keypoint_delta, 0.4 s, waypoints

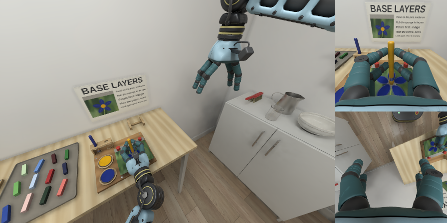R 164 160 357, 0 100 0, -99 0 -16, 112, tips 19 -66 131, 19 66 131, -19 66 131, -19 -66 131. L -166 422 308, -52 0 85, 85 0 52, 7, tips 19 11 130, 19 -12 131, -19 -11 131, -19 12 131. Base. Camera 547, 0 60 80, 100 0 0

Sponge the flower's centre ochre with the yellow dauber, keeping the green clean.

R500500500500500500500500500 L500500507494501496506501503t500487494i500521489m500522489r500479489 B500500500
